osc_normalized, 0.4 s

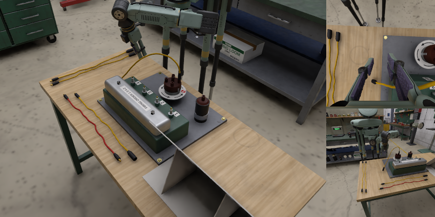R 555 -29 174, -31 9 -95, 30 95 0, 36. Base. Camera 1499 670 864, -64 -38 -67, -52 86 1

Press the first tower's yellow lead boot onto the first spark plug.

[0.241, -0.170, 0.022, -0.053, -0.090, -0.643, 0.40, 0.000, 0.000, 0.000]
